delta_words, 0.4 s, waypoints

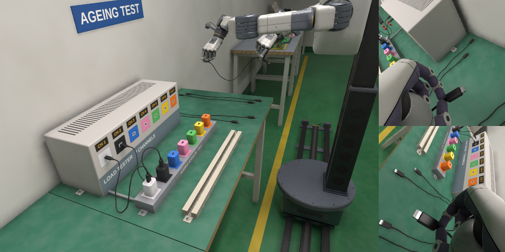R 348 369 1327, -31 93 20, -55 -1 -83, 0, tips 17 37 107, 19 52 109, 7 45 62, -10 44 55, -22 42 51. L 76 385 1396, -10 99 8, 67 1 74, 0, tips 18 -40 106, 20 -54 108, 7 -45 62, -11 -43 56, -22 -42 51. Base. Camera 608, -3 49 87, 100 7 0

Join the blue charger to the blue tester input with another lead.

R left 1 near 2 tipaway 0t502512493i503488492m500500500r500500499l500500500 L left 1 near 2 tipaway 0t501490494i501510494m500500500r501500500l501500500 B501583528
